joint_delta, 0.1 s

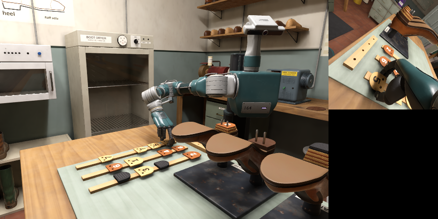R joints 102 140 -101 129 109 -68 -52, 204 -409 847, 1 0 -100, 81 59 1, 46, tips 15 16 124, 24 77 125, 6 77 125, -10 40 63, -21 39 57. Torso joints 583. Base. Camera 1098 -396 1208, -97 -3 -23, -3 100 1

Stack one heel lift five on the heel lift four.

R500500500500500500500485t501513498i499492499m500492499r500500497l501501499 B500500500
